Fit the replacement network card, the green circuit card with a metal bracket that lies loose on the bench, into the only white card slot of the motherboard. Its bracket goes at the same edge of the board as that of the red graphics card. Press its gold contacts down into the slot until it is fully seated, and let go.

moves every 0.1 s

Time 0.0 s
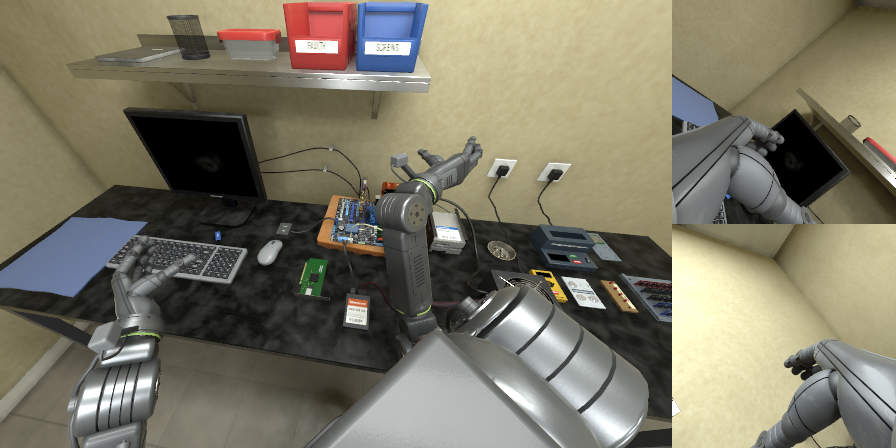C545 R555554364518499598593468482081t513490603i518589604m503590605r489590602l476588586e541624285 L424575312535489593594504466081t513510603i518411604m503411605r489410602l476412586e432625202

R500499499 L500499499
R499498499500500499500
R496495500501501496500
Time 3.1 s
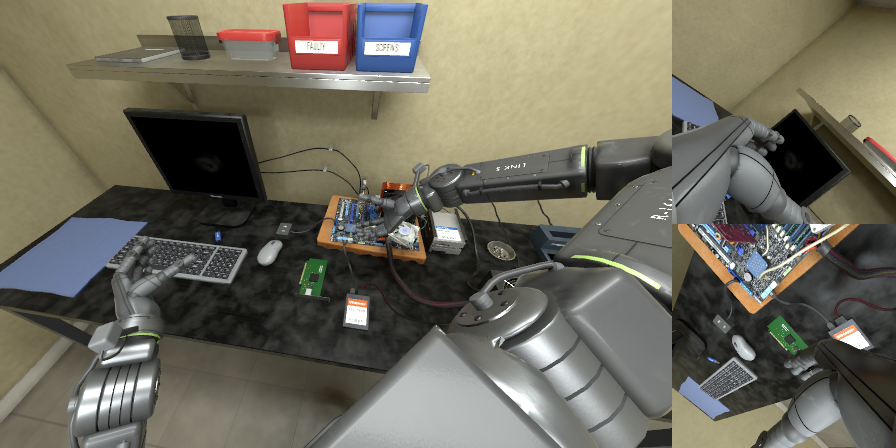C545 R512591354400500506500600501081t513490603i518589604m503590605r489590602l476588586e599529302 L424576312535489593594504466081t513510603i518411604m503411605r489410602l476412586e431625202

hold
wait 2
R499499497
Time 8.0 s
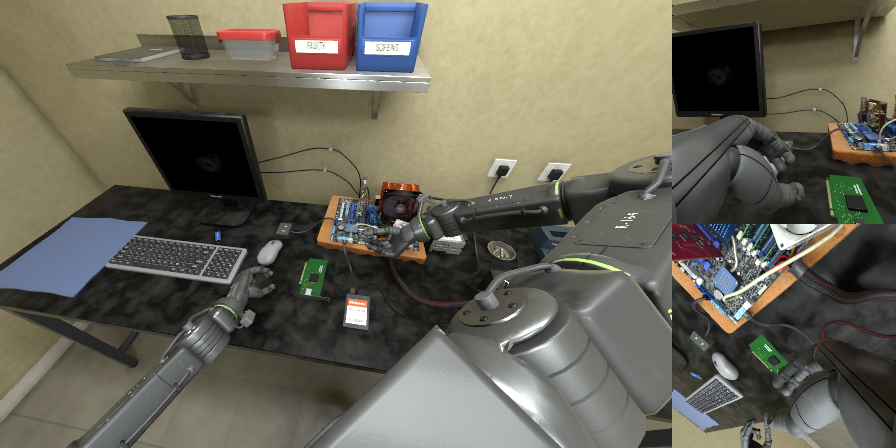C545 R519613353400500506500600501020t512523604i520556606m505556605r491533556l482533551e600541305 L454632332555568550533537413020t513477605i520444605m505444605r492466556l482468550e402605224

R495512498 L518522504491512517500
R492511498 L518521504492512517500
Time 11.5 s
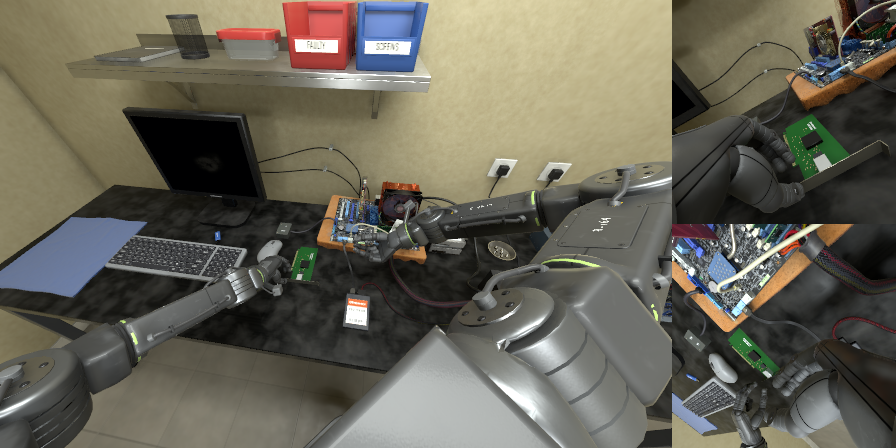C545 R512618353400500506500600501020t512523604i520556606m505556605r491533556l482533551e598547308 L459648347527594519493522403020t513477605i520444605m505444605r492466556l482468550e411580258

L512496497e504499503
L524492495
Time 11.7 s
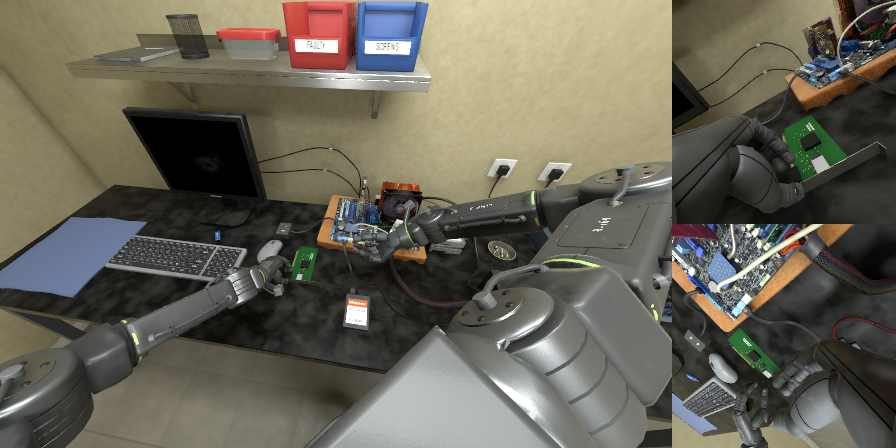C545 R512618353400500506500600501020t512523604i520556606m505556605r491533556l482533551e598547308 L461648347527594519493522403020t513477605i520444605m505444605r492466556l482468550e411580258

L538491493
L544494492
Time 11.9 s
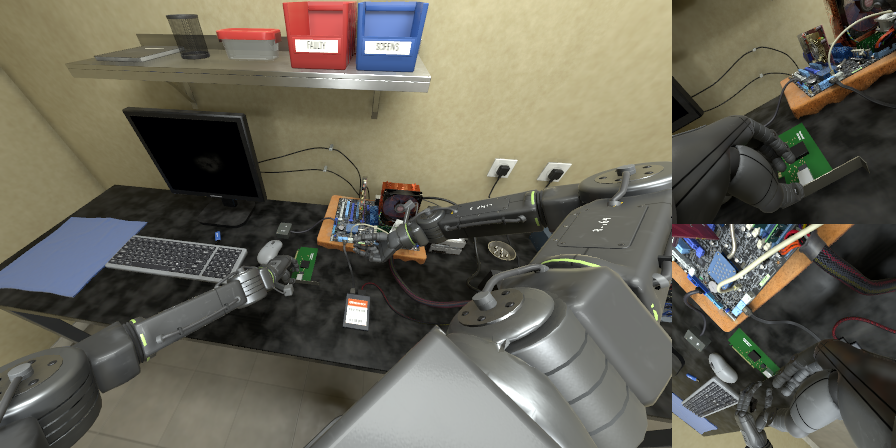C545 R512618353400500506500600501020t512523604i520556606m505556605r491533556l482533551e598547308 L467646346527594519493522403020t513477605i520444605m505444605r492466556l482468550e412580258

L539505493
L529517495
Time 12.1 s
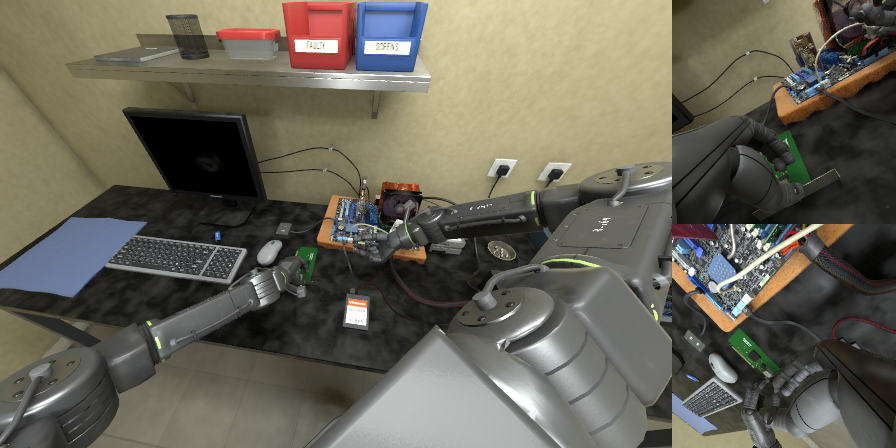C545 R512618353400500506500600501020t512523604i520556606m505556605r491533556l482533551e598547308 L474647345527594519493522403020t513477605i520444605m505444605r492466556l482468550e415583259

L516522496e519525496
L507521497e515524494
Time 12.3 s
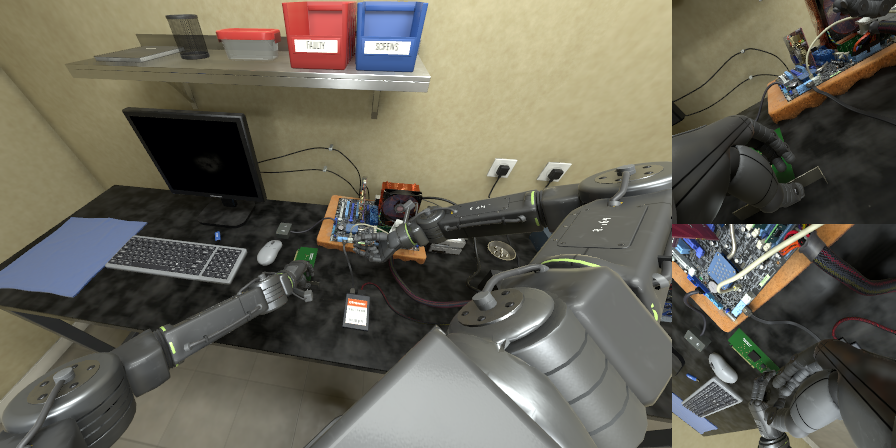C545 R512618353400500506500600501020t512523604i520556606m505556605r491533556l482533551e598547308 L477651345527594519493521403020t513477605i520444605m505444605r492466556l482468550e419587259

L502514498e510517494
L500507498
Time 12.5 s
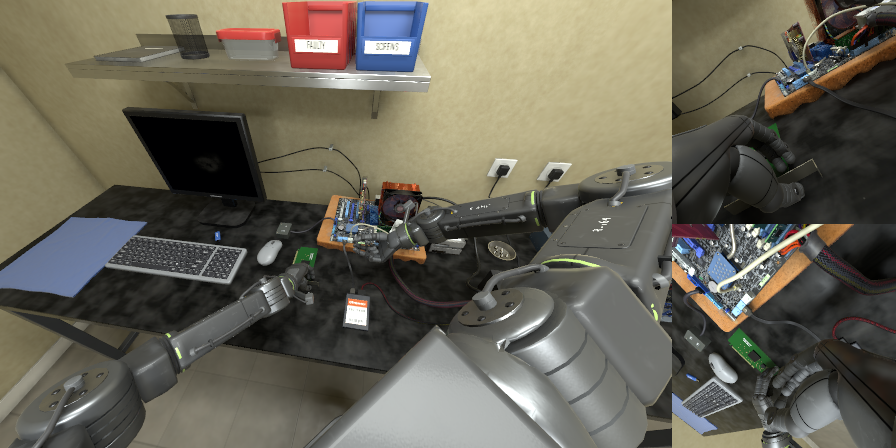C545 R512618353400500506500600501020t512523604i520556606m505556605r491533556l482533551e598547308 L477654345527594519493522403020t513477605i520444605m505444605r492466556l482468550e420591257

hold
Lt500496500i500503500m500503500
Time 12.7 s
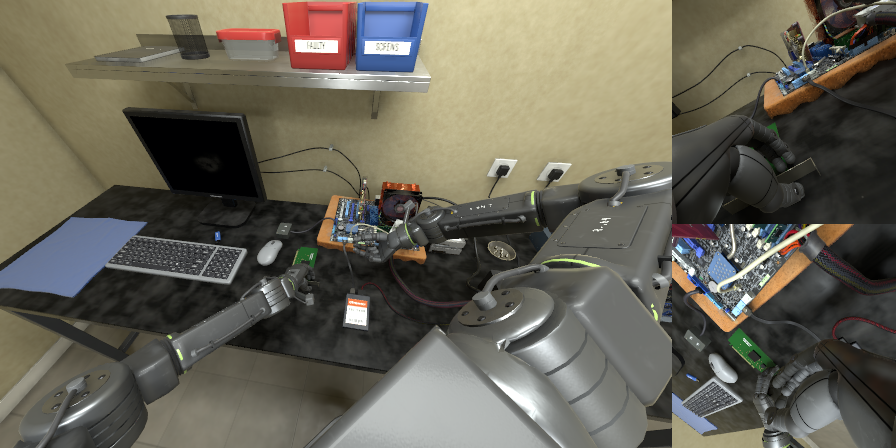C545 R512619353400500506500600501020t512523604i520556606m505556605r491533556l482533551e598547308 L477654345527594519493522403020t513477605i520444605m505444605r492466556l482468550e421591257

Lt500494500i500505500m500505500
Lm500505500
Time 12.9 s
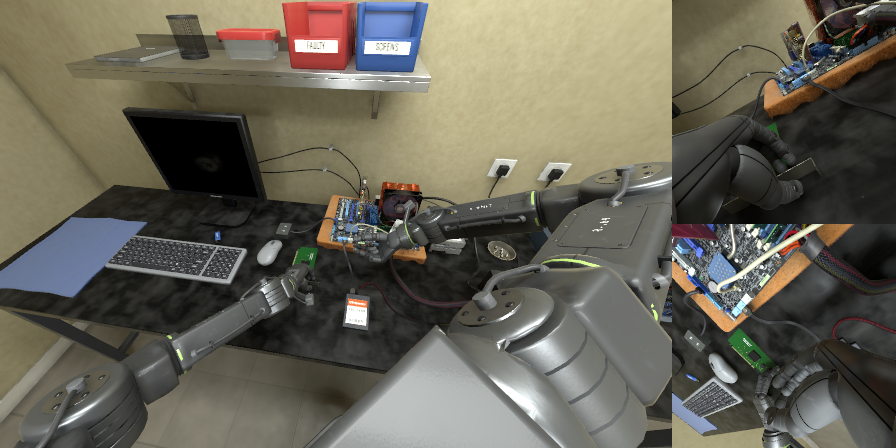C545 R512619353400500506500600501020t512523604i520556606m505556605r491533556l482533551e598547308 L477654345527594519493522403013t513473605i520447605m505448605r492466556l482468550e421592257

Lt500495500i500505500m500505500
Lt500495500i500505500m500505500
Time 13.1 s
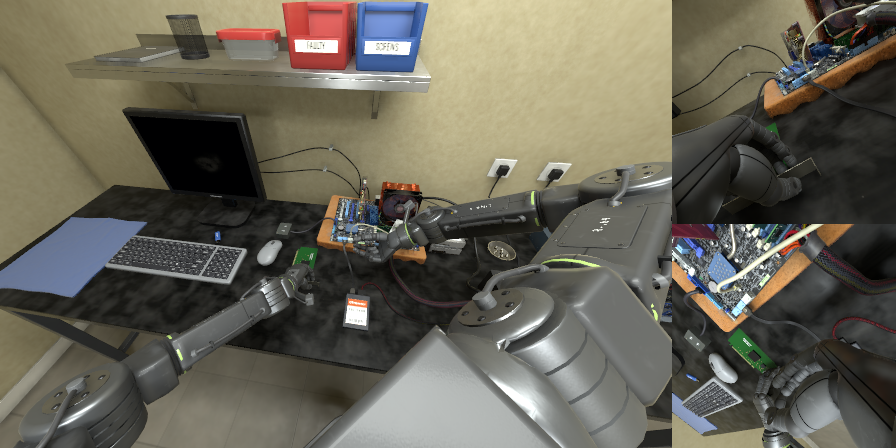C545 R512619353400500506500600501020t512523604i520556606m505556605r491533556l482533551e598547308 L477654345527594519493522403008t513471605i520450605m505450605r492466556l482468550e421592257

Lt500495500i500505500m500505500
Lt500495500i500505500m500506500
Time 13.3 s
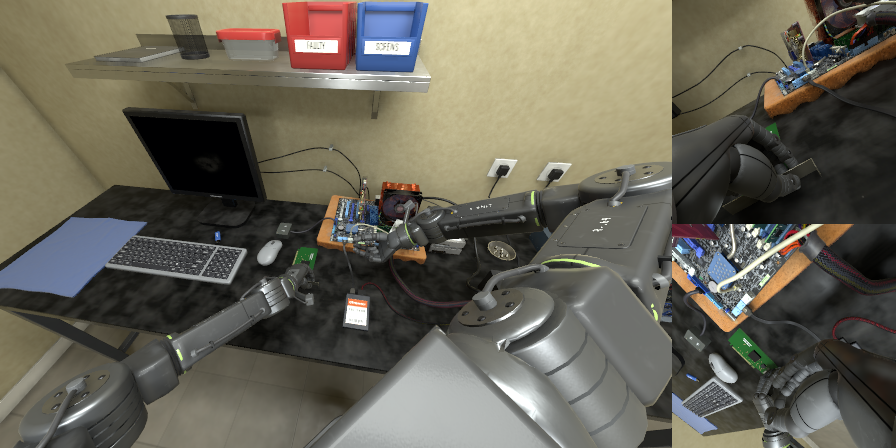C545 R512619353400500506500600501020t512523604i520556606m505556605r491533556l482533551e598547308 L477654345527594519493522403002t513468605i520453606m505453606r492466556l482468550e421592257

Lt500495500i500506500m500506500
Lt500496499i500503499m500502499
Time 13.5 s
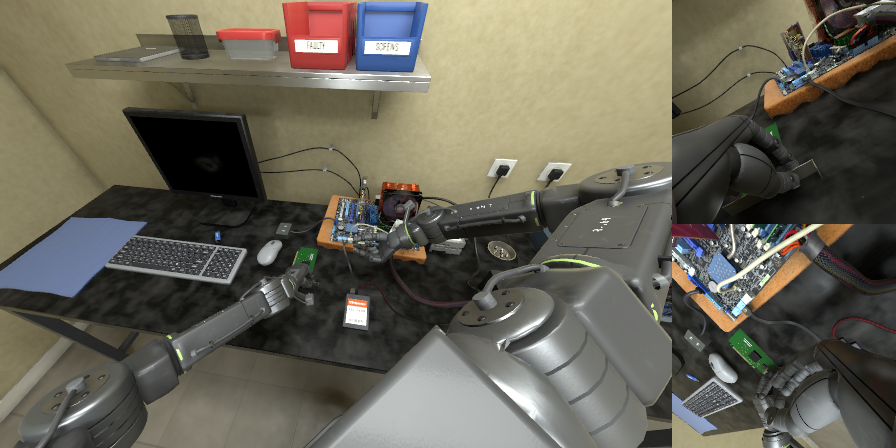C545 R512619353400500506500600501020t512523604i520556606m505556605r491533556l482533551e598547308 L477654345527594519493522403000t513466605i520455606m506455606r492466556l482468550e421591257

Lt502481492i498508496m499508495r500500498l500499499
Lt504468480i496514491m498515489l500500498
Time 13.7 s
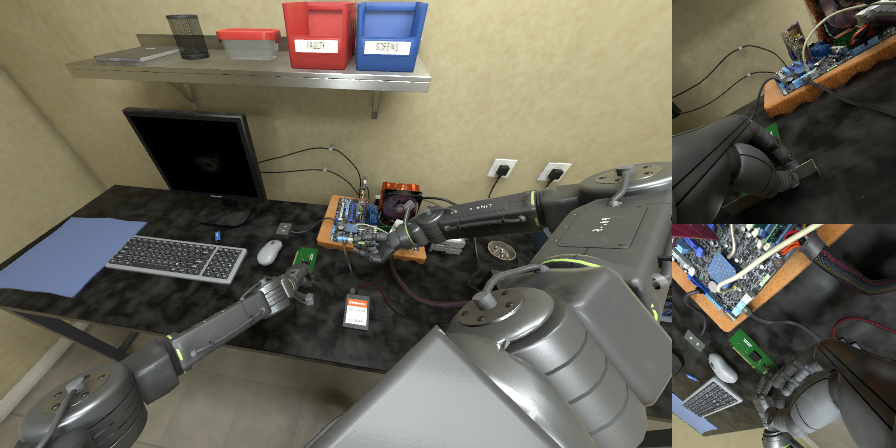C545 R512619353400500506500600501020t512523604i520556606m505556605r491533556l482533551e598547308 L477654345527594519493522403000t513464604i520456605m505456605r492466555l482467549e421591257

L500499499t506463474i495518490m498519487r500500497
Lt506465475i495518490l501500498
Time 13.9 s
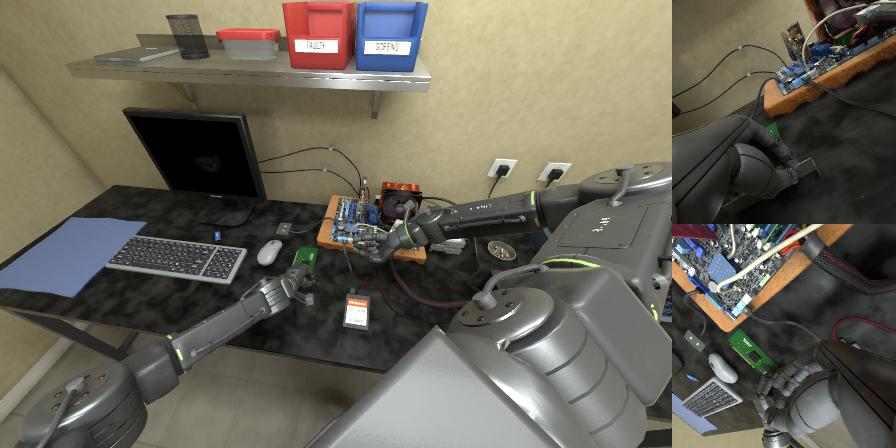C545 R512619353400500506500600501020t512523604i520556606m505556605r491533556l482533551e598547308 L477654345527594519493522403000t513463603i521456605m505456605r492466553l482467548e421592257

Lt506465476i494519490m498519487r500500498l501500498
Lm498520487r500500498
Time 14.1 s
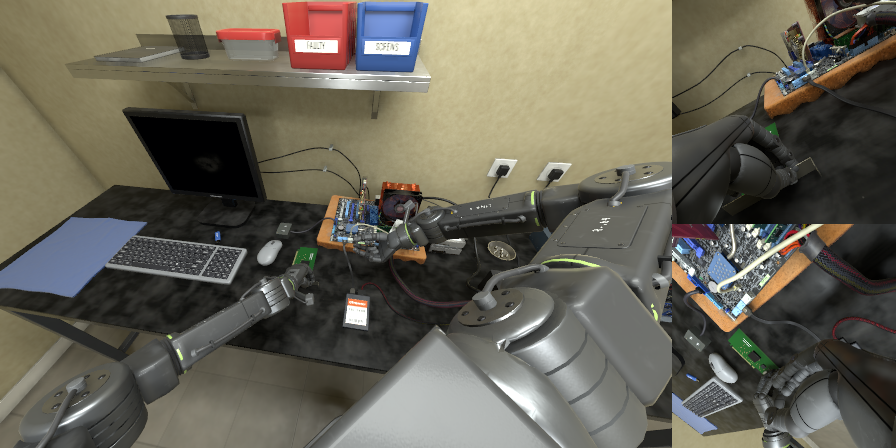C545 R512619353400500506500600501020t512523604i520556606m505556605r491533556l482533551e598547308 L477654345527594519493522403000t513463603i520456605m505456605r492466552l483467547e421591257

L500495498r500500498l500500498
R497499499 L500487498
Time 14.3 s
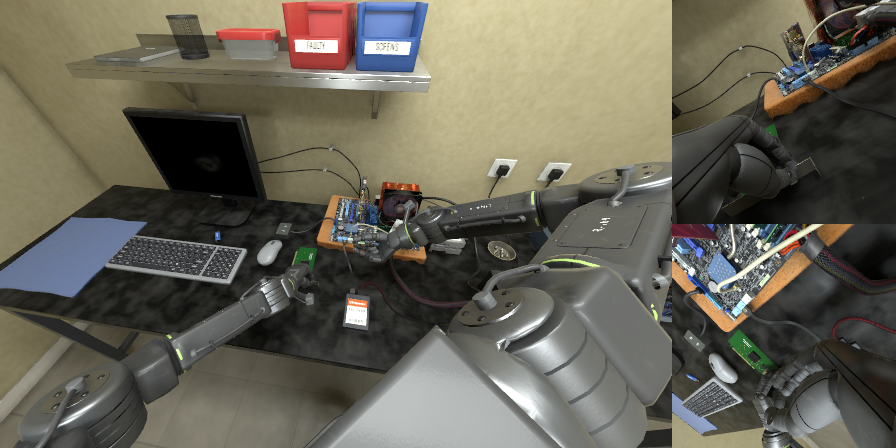C545 R512619353400500506500600501020t512523604i520556606m505556605r491533556l482533551e598547308 L477653345527594519493522403000t513463603i519455605m505456605r492466551l483467546e421591257

R495499499 L499477498500502500500r500500498l500500498
R492499499 L499468497500506500500
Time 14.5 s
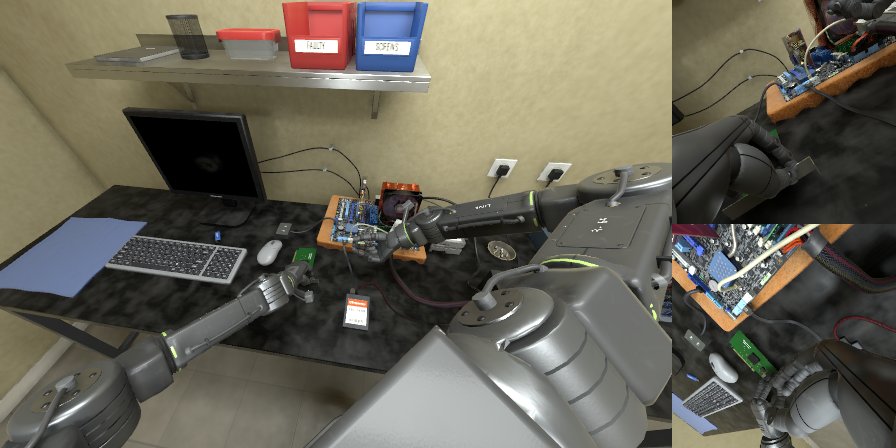C545 R511619353400500506500600501020t512523604i520556606m505556605r491533556l482533551e597548309 L477649344527594519492522403000t513463603i519455605m505456605r492466550l482467545e419590257

R489499499 L498460494500512500500
R487498499 L498454491500517500500i495521489r500499498l500499499
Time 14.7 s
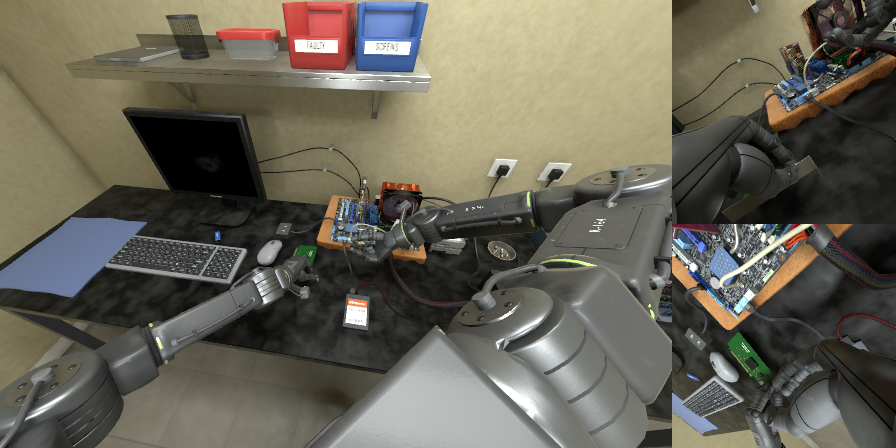C545 R509619353400500506500600501020t512523604i520556606m505556605r491533556l482533551e597549309 L477643344529594517485522404000t513462603i519455605m505456605r492466549l483467544e416585258

R484499499 L496450487501520500500e477434513
R483499499 L496450483501522499500e481420512
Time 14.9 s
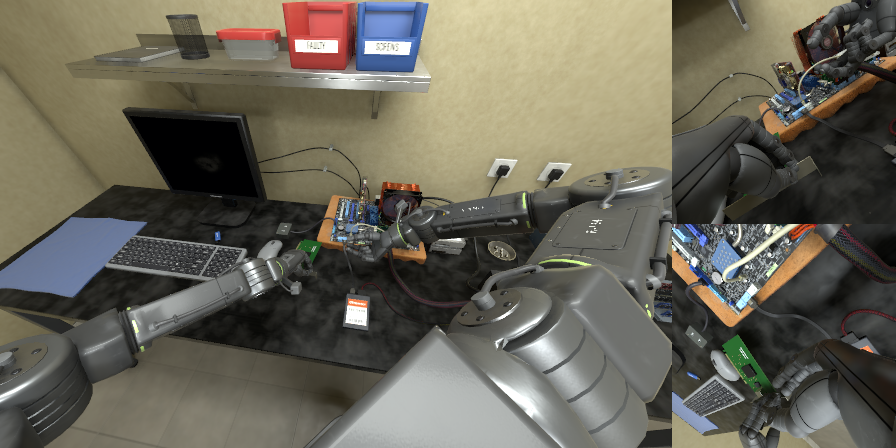C545 R507619353400500506500600501020t512523604i520556606m505556605r491533556l482533551e597550310 L476634342530594514473522406000t513463603i520455605m505456605r492466548l482466544e411575260

R482499500 L496452479501523499500
R483499499 L494455477501522499500t505466477r499499499l500499499
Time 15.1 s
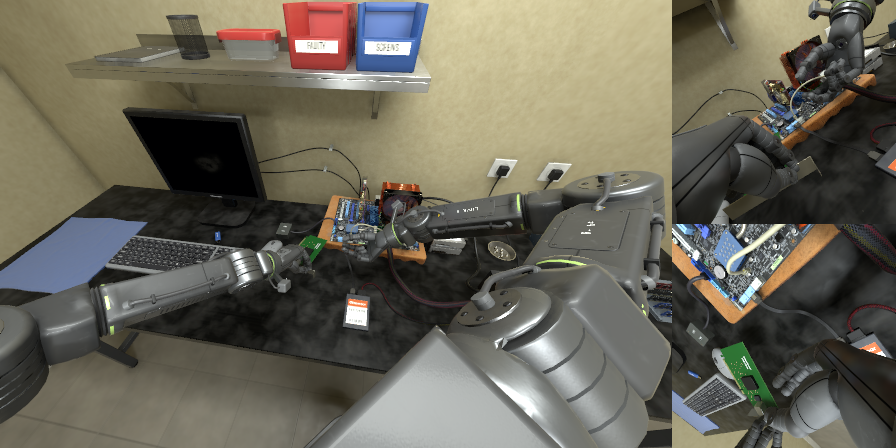C545 R504619354400500506500600501020t512523604i520556606m505556605r491533556l482533551e596552311 L477626338533594510460523411000t513463603i520455605m505456605r492465548l482466544e409561262

R485499499 L491459477501519500500e534392515
R488499499 L489465478500515501500e535412507
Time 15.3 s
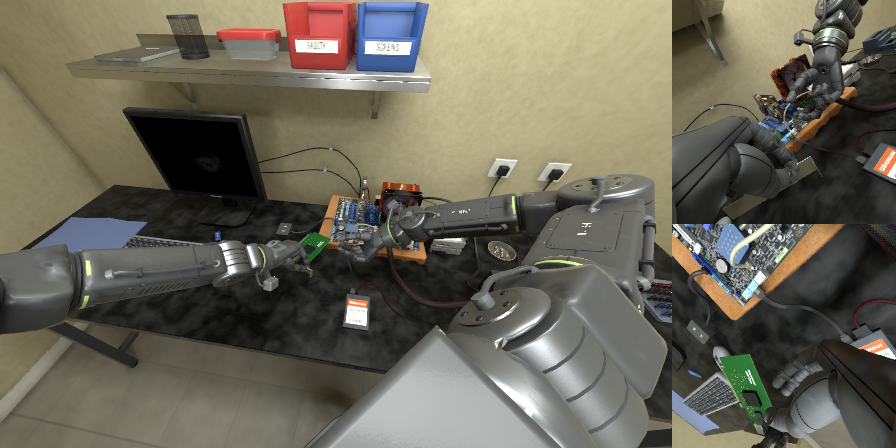C545 R501619353400500506500600501020t512523604i520556606m505556605r491533556l482533551e595554312 L475620335534594508451524416000t513463603i520455605m505456605r491465547l482465543e412543265

R491498499 L491475481499512501500e525445501
L495486487e514473500
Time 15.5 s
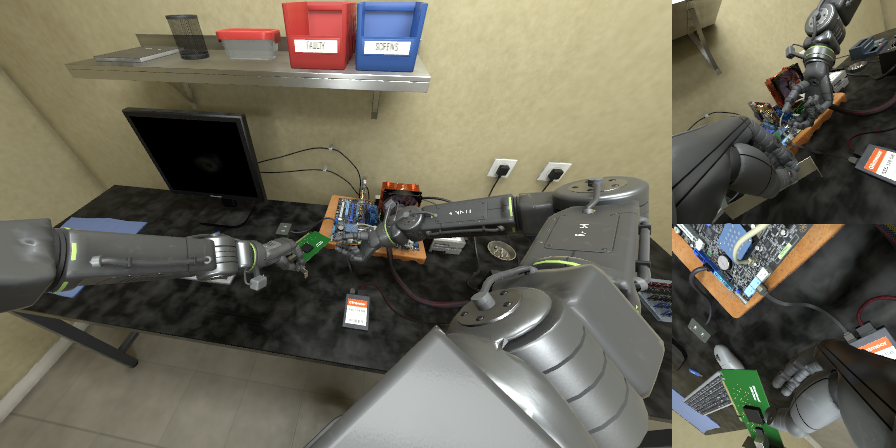C545 R499618354400500506500600501020t512523604i520556606m505556605r491533556l482533551e594555312 L473615332534594505445524420000t513463603i520455605m505456605r491465547l482465543e416531265

R497499499 Le508490501
hold
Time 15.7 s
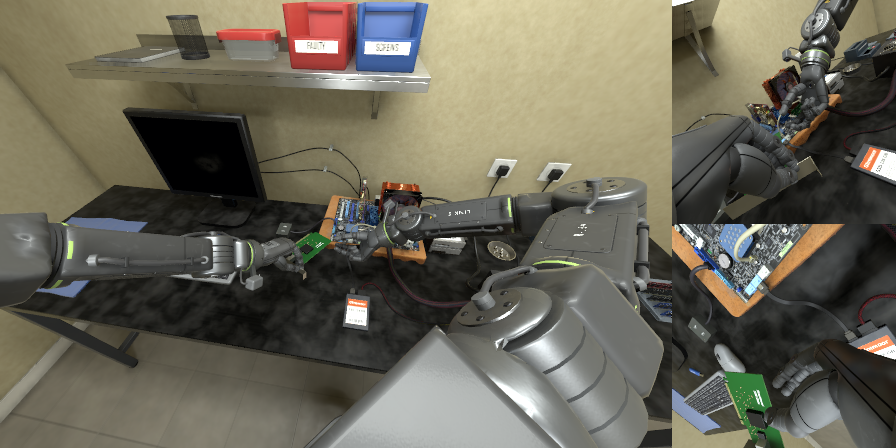C545 R499618354400500506500600501020t512523604i520556606m505556605r491533556l482533551e595555312 L473615331534594504444523420000t513463603i520455605m505456605r491465547l482465543e418529265

hold
hold
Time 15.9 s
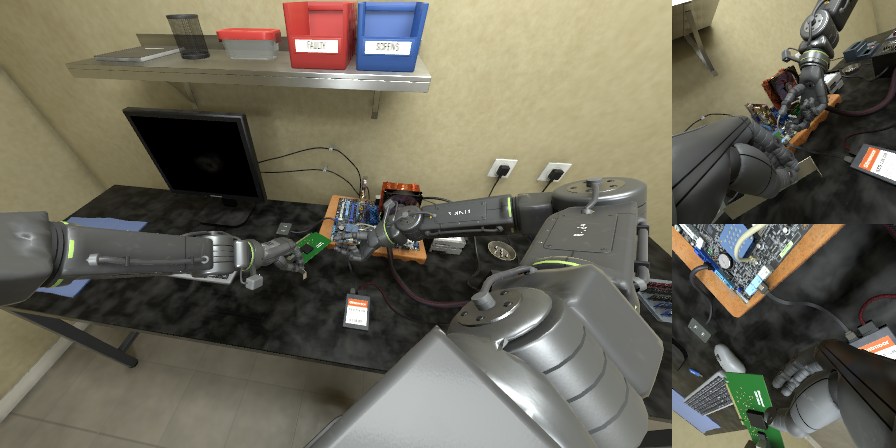C545 R499618354400500506500600501020t512523604i520556606m505556605r491533556l482533551e595555312 L473615331534594504444523420000t513463603i520455605m505456605r491465547l482465543e418529265

R496505497497499501500
R491510497494499503500
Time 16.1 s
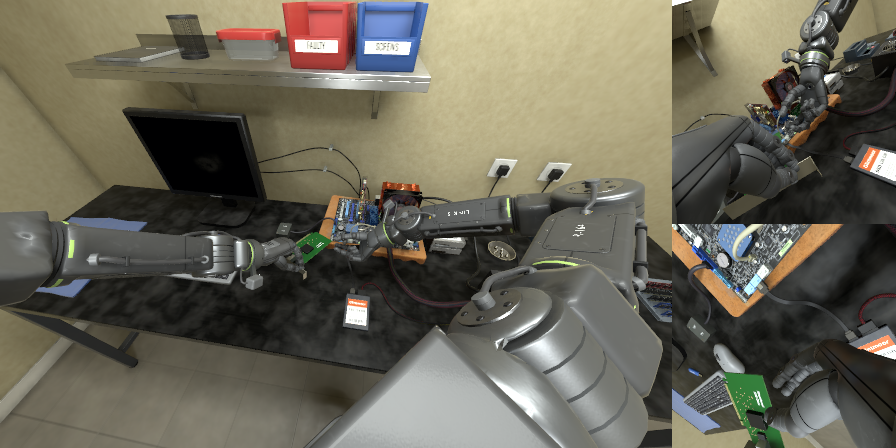C545 R498619354400499506499600500020t512523604i520556606m505556605r491533556l482533551e594556313 L473615331534594504444523420000t513463603i520455605m505456605r491465547l482465543e418529265

R486514497490498505500
R483512498489498506500
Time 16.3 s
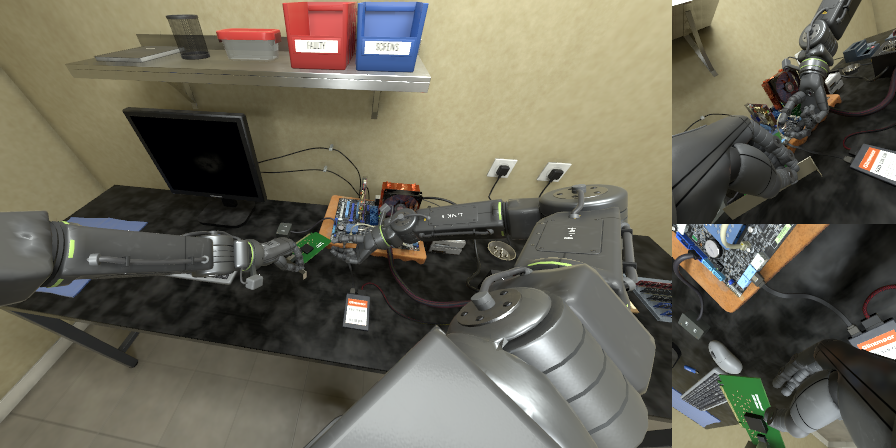C545 R496622353400496505496600493020t512523604i520556606m505556605r491533556l482533551e593559314 L473615331534594504444523420000t513463603i520455605m505456605r491465547l482465543e418529265

R478507499491498505500
R473502499
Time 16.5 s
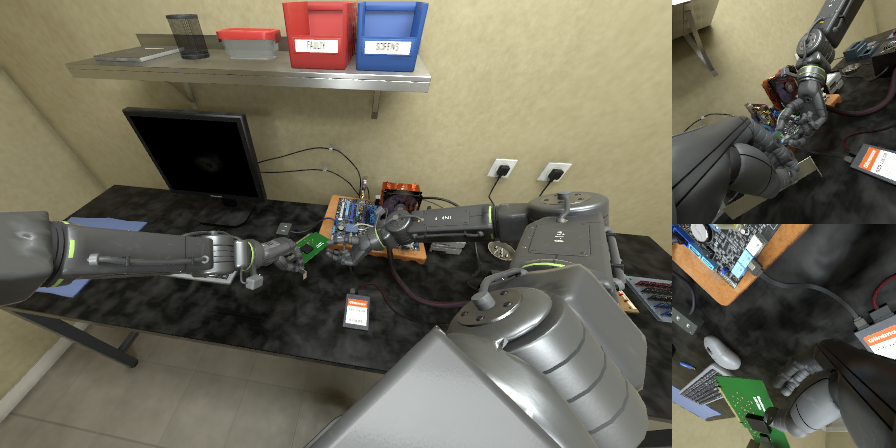C545 R492623353400493504493599488020t512523604i520556606m505556605r491533556l482533551e591563315 L473615331534594503444523420000t513463603i520455605m505456605r491465547l482465543e418528265

R474499499
R478498499
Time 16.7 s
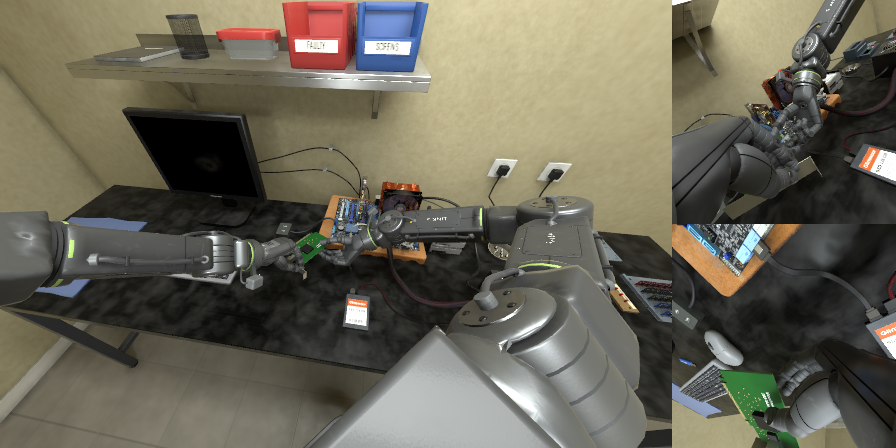C545 R488623353400493503493599487020t512523604i520556606m505556605r491533556l482533551e588567316 L473615331534594504444523420000t513463603i520455605m505456605r491465547l482465543e418529265

R487498499
R493498499
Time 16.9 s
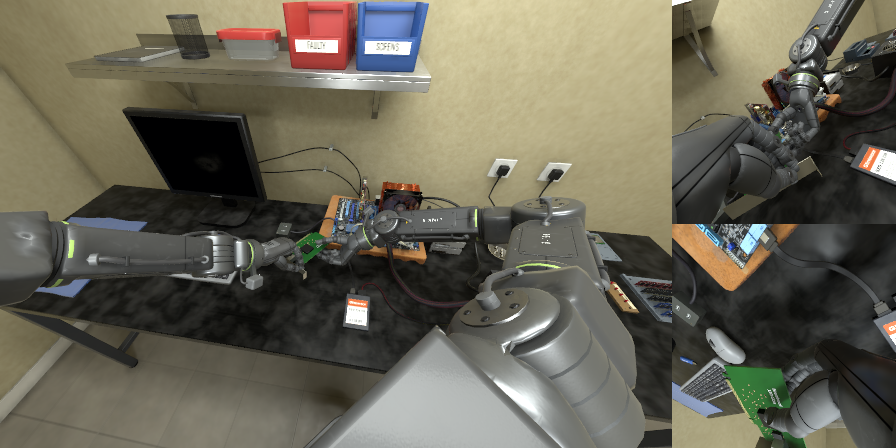C545 R485623354400493503493599487020t512523604i520556606m505556605r491533556l482533551e587568317 L473615331534594504444523420000t513463603i520455605m505456605r491465547l482465543e418529265

hold
Rt500503500i500497500m500497500
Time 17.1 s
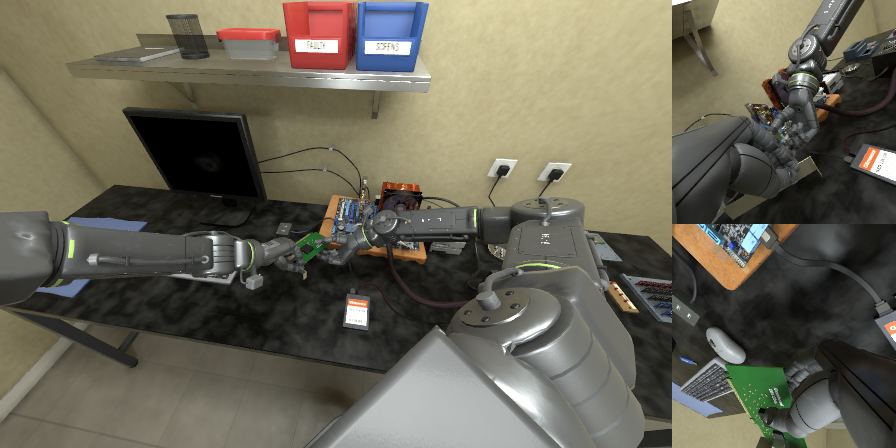C545 R485623354400493503493599487020t512523604i520556606m505556605r491533556l482533551e587568318 L473615331534594504444523420000t513463603i520455605m505456605r491465547l482465543e418529265

Rt500505500i500494500m500495500
Rm500495500
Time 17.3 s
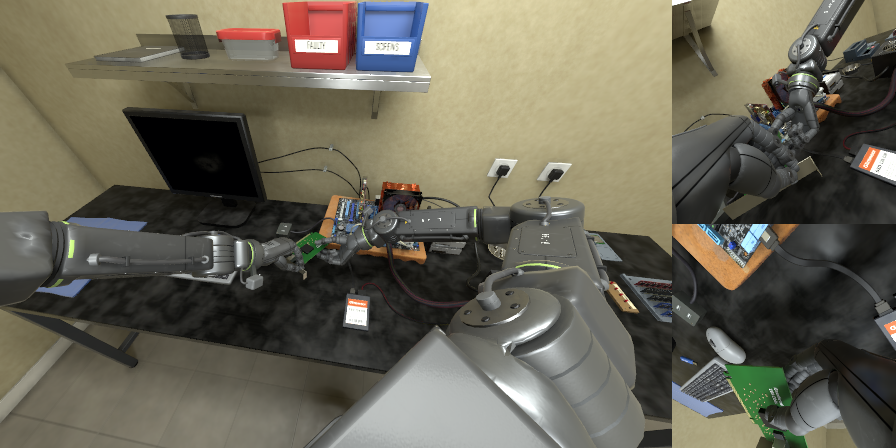C545 R485623354400493503493599487014t512526604i520552606m505553605r491533556l482533551e587568318 L473615331534594504444523420000t513463603i520455605m505456605r491465547l482465543e418529265

Rt500504500i500494500m500495500
Rt500504500i500494500m500495500
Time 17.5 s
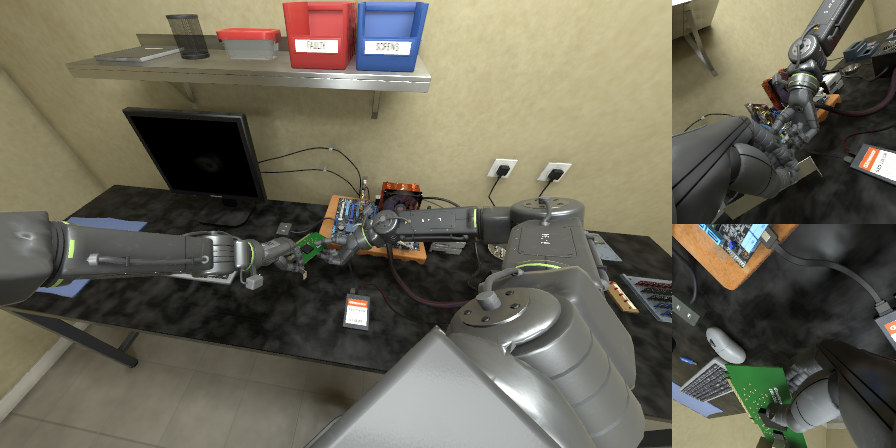C545 R485623354400493503493599487009t513528604i520549606m505550605r491533556l482533551e587568318 L473615331534594504444523420000t513463603i520455605m505456605r491465547l482465543e418529265

Rt500504500i500494500m500495500 Lt505466478i494521488r500499499
Rt500504500i500493500m500495500
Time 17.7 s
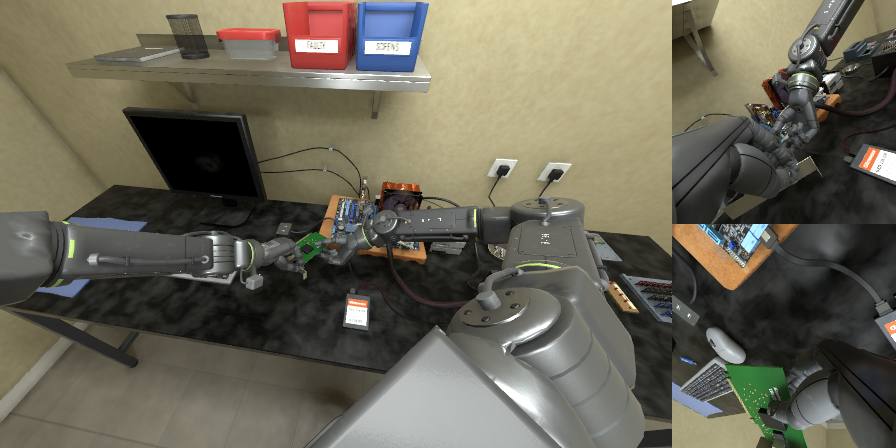C545 R485623354400493503493599487003t513531604i520546606m505547605r491533556l482533551e587568318 L473615331534594504444523420000t513463603i520455605m505456605r491464547l482465543e418529265

Rt500504500m500494500
Rt500504500
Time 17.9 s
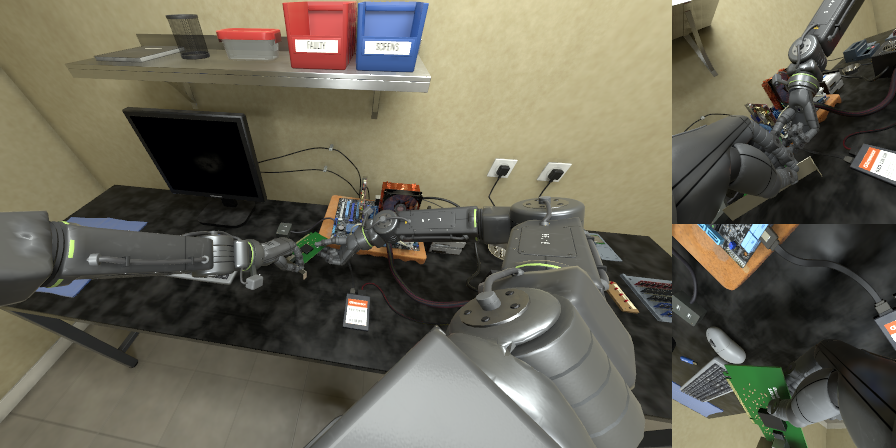C545 R485623354400493503493599487000t513531605i520543606m505544606r491533556l482533551e587568318 L473615331534594504444523420000t513463604i520456605m505456605r491464547l482465543e418529265

Rt501508497i499495498m500497498r500500499l500500499
Rt503523489i497488494m499491493r500500498l500500498
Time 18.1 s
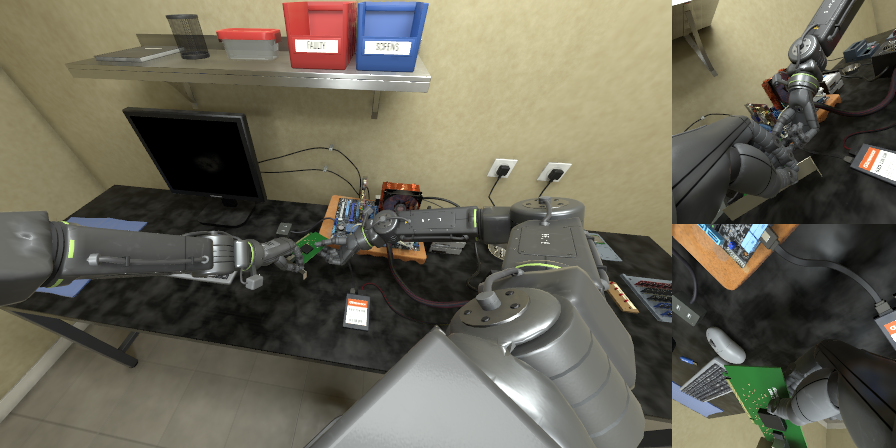C545 R485623354400493503493599487000t513532605i520543606m506543605r491533555l482533550e587568318 L473615331534594504444523420000t513463604i520456605m505456605r491464547l482465543e418529265

Rt505535478i494482490m498485488r500500497
Rt506537475i493481489m498483488l501500498
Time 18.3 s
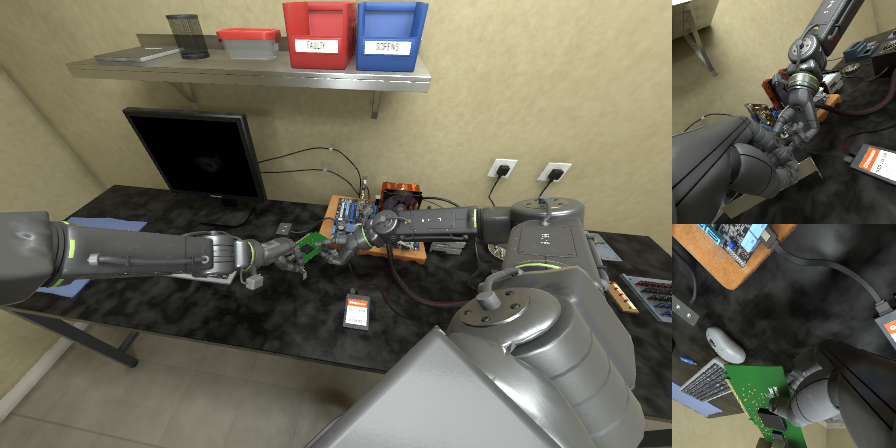C545 R485623353400493503493599487000t513534604i522542605m506542604r491533554l482533549e587568318 L473615331534594504444523420000t513463604i520456605m505456605r491464547l482465543e418529265

Rm497484490r500500497l501501498
Ri492480489m498484490
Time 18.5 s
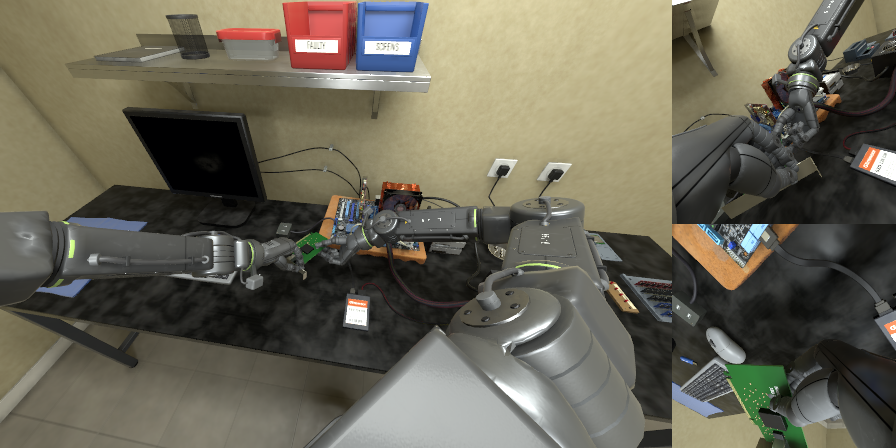C545 R485623354400493504493599487000t512535603i520542605m505543604r492533552l482533547e587568318 L473615331534594504444523420000t513463604i520456605m505456605r491464547l482465543e418529265

Rr500500498l501500498 Lt502481491i497511495m499510494
Rm498483489r500500498l500500498 Lt500501500i500501500m500501500
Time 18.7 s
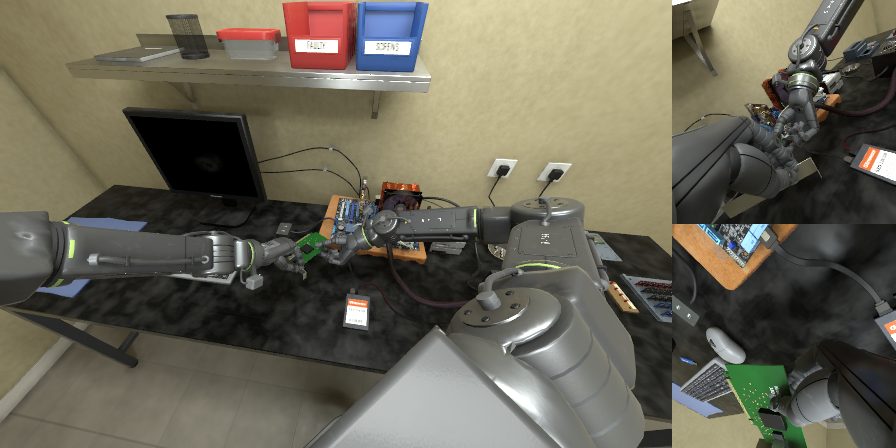C545 R485623354400493504493599487000t513535603i521542605m505543604r492533551l482534546e587568318 L473615331534594504444523420000t513463604i519455605m504456605r491464547l482465543e418529265

Li500499500m500499500
Ri493479488r500500498l500500498 Lt501501500i501498500m500499500
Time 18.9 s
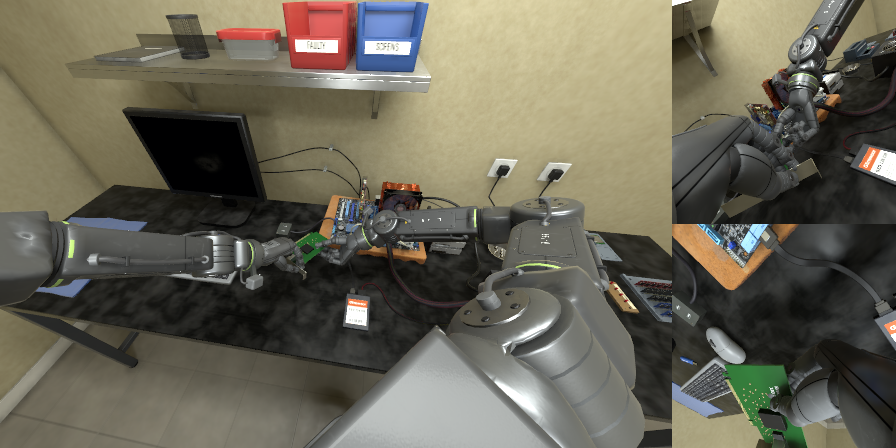C545 R485623354400493504493599487000t512535603i521542605m505543604r492533550l482534545e587568318 L473615331534594504444523420000t513465604i520454606m505455606r491464547l482465543e418529265

Lt500501499i500498499m500498499
Lt500502499i500498499m500498499
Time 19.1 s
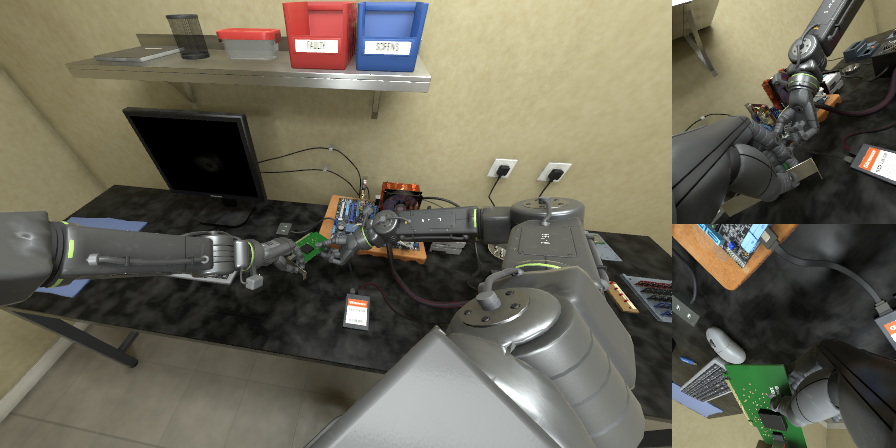C545 R485623354400493504493599487000t512535603i520542605m505543604r492533549l482534544e587568318 L473615331534594504444523420000t513466604i520453605m504453605r491464547l482465543e418529265

Rt507535477r500501499l500501499 Lt500509500i500492499m501491499r500501503l500500502
Lt500510501i500492500m501492500l500501503
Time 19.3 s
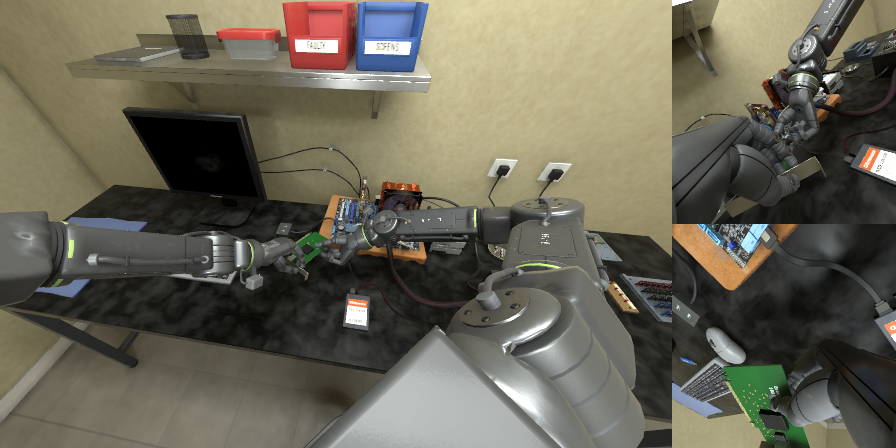C545 R485623354400493504493599487000t512535603i520542605m505543604r492534549l482534544e587568318 L473615331534594504444523420008t513470604i520449605m505449605r492465548l482465544e418529265

Lt500507501i500495500m501494500r500502506l500502505
Lr500501503
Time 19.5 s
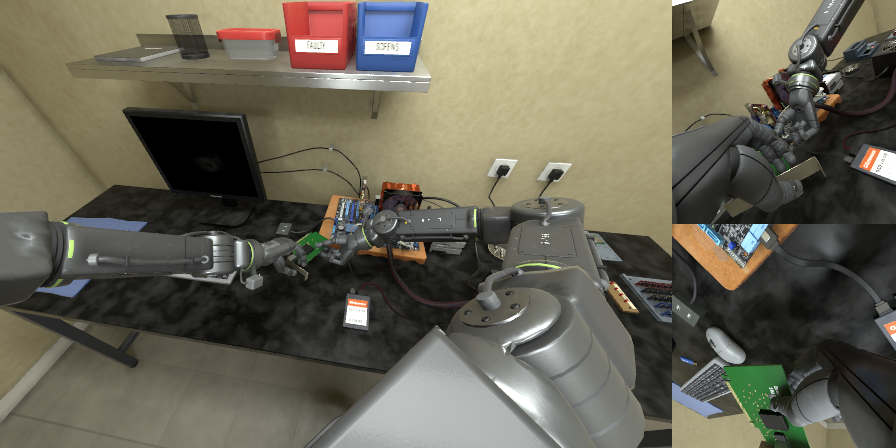C545 R485623354400493504493599487000t512535603i520542605m505543604r492534548l482535544e587568318 L473615331534594504444523420017t513475604i520445605m506446605r492466551l482467547e418529265

Rr500501499l500501499 L499497498t500501500l500500503
L497491498r500500502l501500501
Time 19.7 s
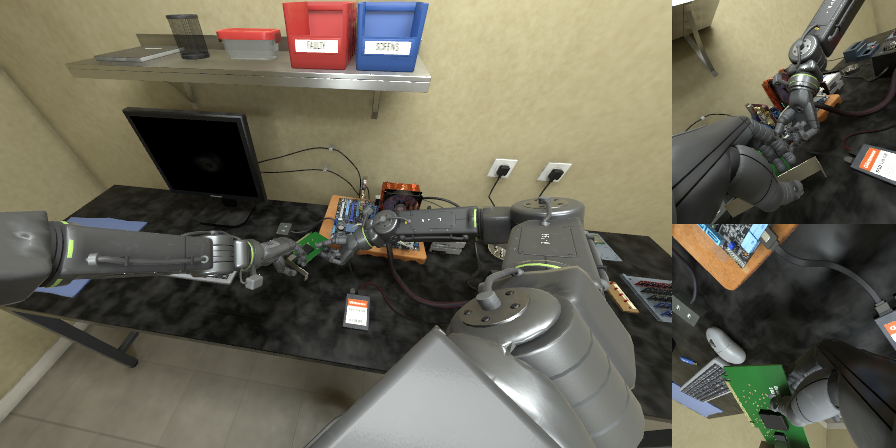C545 R485623354400493503493599487000t512535603i520542605m505543604r492535548l482535543e587568318 L473614331534594504444523420017t513475604i520446605m506446605r492466552l482467548e418528265

L494485497l501500501e500489496
L492478497l500500501e498484493
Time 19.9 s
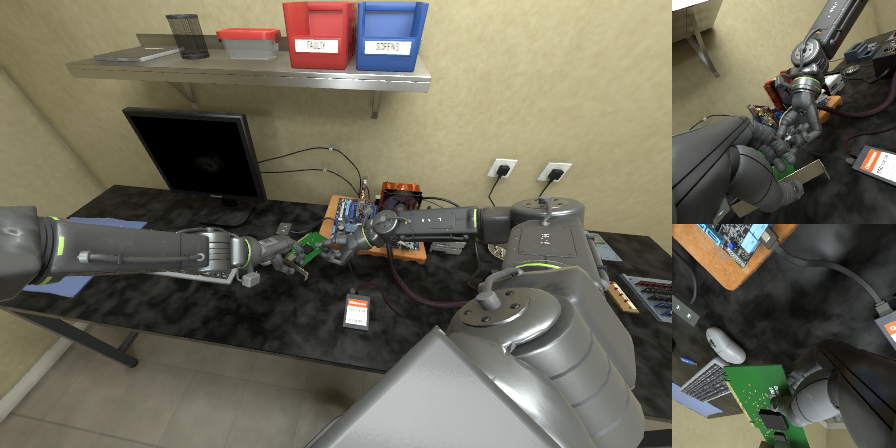C545 R485623354400493503493599487000t512535603i520542605m505543604r492535547l482535543e587568318 L472612331534594504444523420017t513475604i520446605m506445605r492466553l482467549e418526264

Rr500501499 L493479497r500500502l500500501
L495486498l500500501
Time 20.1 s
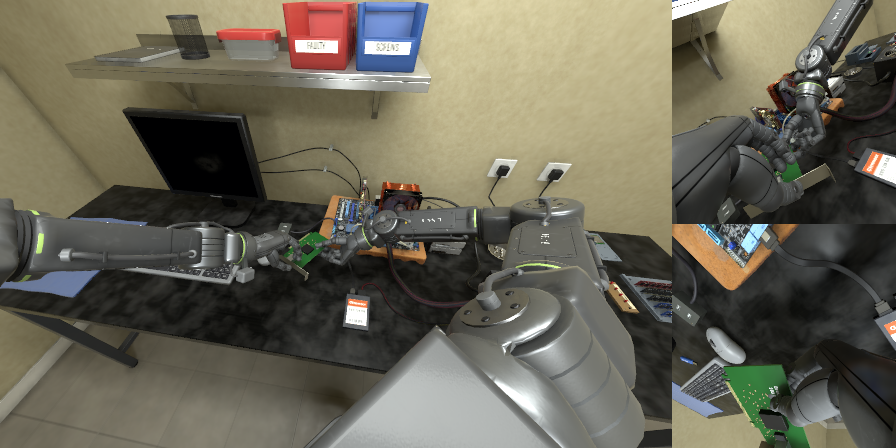C545 R485623354400493503493599487000t512535603i520542605m505543604r492535547l482535543e587568318 L471608331534594504444523420017t513475604i520446605m506445605r492466554l482467549e417524262

L498494498
R500499499 Lr500500501
